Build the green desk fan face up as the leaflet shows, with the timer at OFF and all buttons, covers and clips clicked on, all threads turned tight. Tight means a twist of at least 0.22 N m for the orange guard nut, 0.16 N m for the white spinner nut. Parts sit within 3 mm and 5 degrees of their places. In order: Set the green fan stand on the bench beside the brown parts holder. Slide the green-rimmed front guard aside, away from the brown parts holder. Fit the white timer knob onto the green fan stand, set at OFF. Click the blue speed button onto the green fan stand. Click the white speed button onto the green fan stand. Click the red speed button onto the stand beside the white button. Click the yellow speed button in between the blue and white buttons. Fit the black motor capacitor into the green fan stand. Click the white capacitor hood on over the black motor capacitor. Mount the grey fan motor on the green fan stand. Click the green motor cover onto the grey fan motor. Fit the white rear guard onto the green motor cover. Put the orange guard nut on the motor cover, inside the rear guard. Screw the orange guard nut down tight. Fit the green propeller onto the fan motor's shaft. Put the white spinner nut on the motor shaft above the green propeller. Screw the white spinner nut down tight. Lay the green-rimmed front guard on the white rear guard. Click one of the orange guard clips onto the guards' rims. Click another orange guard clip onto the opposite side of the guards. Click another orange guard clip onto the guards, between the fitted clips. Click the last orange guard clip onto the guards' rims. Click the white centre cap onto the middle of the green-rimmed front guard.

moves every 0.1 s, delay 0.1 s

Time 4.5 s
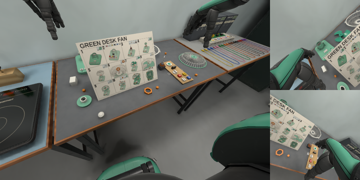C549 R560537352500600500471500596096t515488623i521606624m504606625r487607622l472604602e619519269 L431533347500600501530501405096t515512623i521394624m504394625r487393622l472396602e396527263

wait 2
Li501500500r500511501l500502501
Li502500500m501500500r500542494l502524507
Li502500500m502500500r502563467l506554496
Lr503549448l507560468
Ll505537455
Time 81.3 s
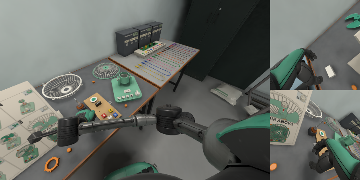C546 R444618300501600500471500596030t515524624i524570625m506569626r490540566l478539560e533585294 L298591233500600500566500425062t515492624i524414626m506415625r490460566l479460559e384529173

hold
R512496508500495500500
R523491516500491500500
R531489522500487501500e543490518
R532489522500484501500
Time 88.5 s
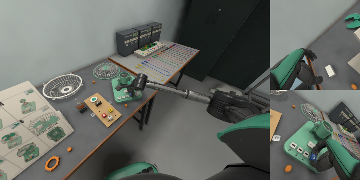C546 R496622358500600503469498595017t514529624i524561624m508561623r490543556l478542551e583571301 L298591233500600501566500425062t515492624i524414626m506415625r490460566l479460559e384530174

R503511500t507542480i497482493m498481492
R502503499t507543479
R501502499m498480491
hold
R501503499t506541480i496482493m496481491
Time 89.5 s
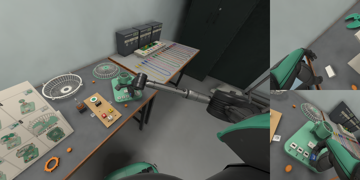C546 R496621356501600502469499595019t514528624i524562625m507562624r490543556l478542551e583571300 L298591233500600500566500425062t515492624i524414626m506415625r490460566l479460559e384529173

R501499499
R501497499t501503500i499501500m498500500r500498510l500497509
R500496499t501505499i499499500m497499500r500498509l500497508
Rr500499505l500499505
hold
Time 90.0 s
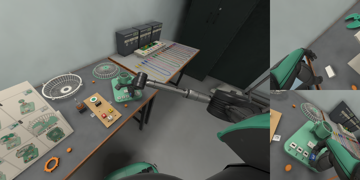C546 R496620356502600501469500595021t515528624i524564625m507565625r490541564l478540558e583570300 L298591233500600500566500425062t515492624i524414626m506415625r490460566l479460559e384529173

Rt500503499l501500499
Rm500497499r500500499
Rt500502500i500499500m500498500l500500499
Rt500501500m500499500l499500500
Rt500499500i500501500m500501500r500500501
Ri500502500m500502500l500500501
Rt500498500i500502500m500503500
Rt500497500i500503500m500503500
Rt500498500i500504500m500503500
Ri500503500r500500501l501500501
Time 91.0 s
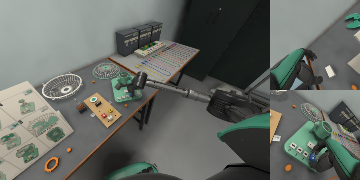C546 R496620356502600501469500595029t515525624i524568626m507569626r490541564l478539558e583570300 L298591233500600500566500425062t515492624i524414626m506415625r490460566l479460559e384529173

Rr500500502
hold
R501498500l500500501
R500493500
R499487499500499500500
R496483495499493501500
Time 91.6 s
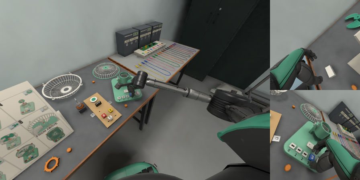C546 R496618356502600501469500595030t515525624i524570626m507570626r490541566l479539559e583569301 L298591233500600500566500425062t515492624i524414626m506415625r490460566l479460559e384529173

R494482491499486503500
R491486488498482503500
R490490487498481503500
R489493487498481503500e506492501
R490495488498481503500
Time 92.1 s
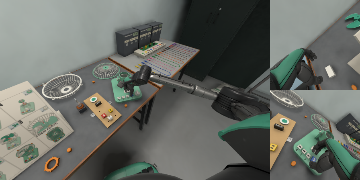C546 R491611350497600498442500582030t515525624i524570626m507570626r490541566l479539559e587566301 L298591233500600500566500425062t515492624i524414626m506415625r490460566l479460559e384529173

R490497488497481503500
R491497488497481503500
R491497489497482502500
R491497489497482502500
R490498488497481502500
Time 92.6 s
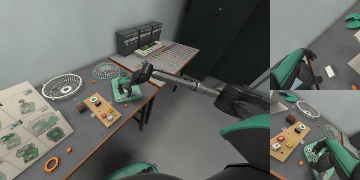C546 R486610344495600492418501558030t515525624i524570626m507570626r490541566l479539559e587564302 L298591233500600500566500425062t515492624i524414626m506415625r490460566l479460559e384529173

R491498489497481502500
R491499489497481502500
R491499489497481501500
R491499489497481501500
R490498489496482501500
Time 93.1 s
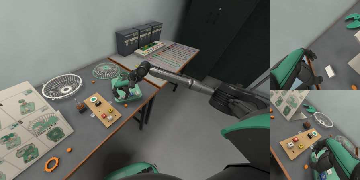C546 R482609338496599486405501530030t515525624i524570626m507570626r490541566l479539559e584564303 L298591233500600500566500425062t515492624i524414626m506415625r490460566l479460559e384529173

R491499490496482500500
R491499490497481500500
R490499489497481500500
R490499488496481500500e480499508
R490500488496482499500
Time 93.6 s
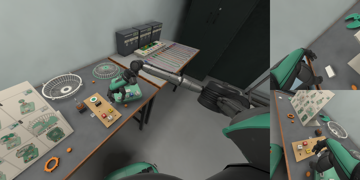C546 R477609332502598479400501497030t515525624i524570626m507570626r490541566l479539559e575566307 L298591233500600500566500425062t515492624i524414626m506415625r490460566l479460559e384529173

R490500489497482499500
R489500488497481499500
R489500488497481499500
R489501487497482499500
R489502487497482499500
